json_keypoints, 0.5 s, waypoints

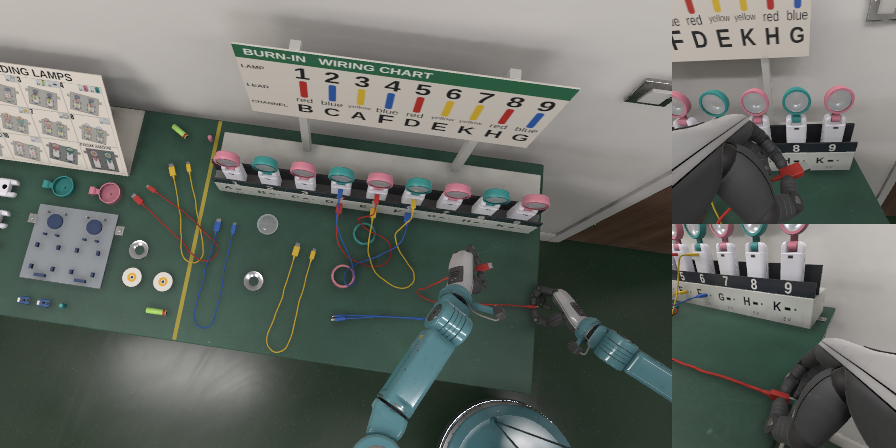R 485 161 -3, -7 63 -78, 99 11 0, 1, tips 18 34 106, 19 56 108, 7 44 74. L 524 343 189, 21 -58 -79, -94 -35 0, 4, tips 18 -33 106, 18 -60 109, 6 -44 68. Base. Camera 287 637 1357, 24 3 -97, 15 -99 1
{"right": {"points": [493.5, 85.9, 90.2, 475.0, 160.0, -2.9, 495.5, 162.3, -2.8], "thumb": [18.2, 34.2, 106.3], "index": [18.7, 56.0, 107.8], "middle": [6.5, 43.6, 74.2]}, "left": {"points": [498.8, 412.2, 284.0, 513.0, 338.7, 189.4, 535.6, 347.1, 189.4], "thumb": [17.6, -32.8, 106.2], "index": [18.0, -59.7, 108.8], "middle": [6.4, -44.1, 68.0]}, "base": [0.0, 0.0, 0.000]}

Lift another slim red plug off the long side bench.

{"right": {"points": [494.0, 85.3, 86.5, 475.4, 159.1, -6.8, 495.3, 161.3, -6.9], "thumb": [18.1, 37.9, 104.7], "index": [19.8, 51.1, 106.2], "middle": [6.5, 43.6, 71.2]}, "left": {"points": [499.1, 412.3, 283.9, 514.8, 339.4, 189.3, 534.3, 346.6, 189.3], "thumb": [17.5, -34.2, 104.8], "index": [18.4, -56.1, 106.6], "middle": [6.4, -44.2, 67.4]}, "base": [0.0, 0.1, 0.000]}
